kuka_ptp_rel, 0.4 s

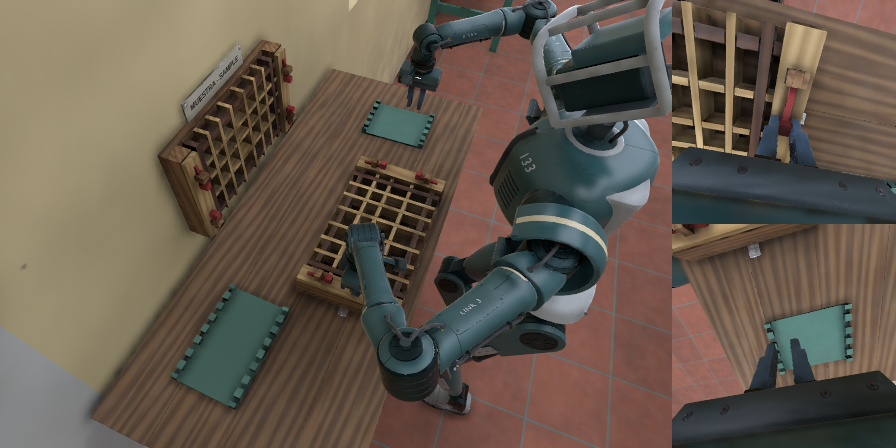R joints 100 70 -102 109 -88 86 128, 421 -341 173, 0 0 -100, 100 1 0, 19. L joints 92 62 -111 122 -99 73 60, 369 253 86, 0 0 -100, 2 100 0, 15. Torso joints 410. Base. Camera 235 740 1039, 22 -54 -81, -92 -38 1

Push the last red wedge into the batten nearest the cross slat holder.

L: PTP_REL {A1 -0.04, A2 0.47, A3 0.01, A4 0.22, A5 -0.09, A6 0.01, A7 0.48}
L: GRIP(0.0)
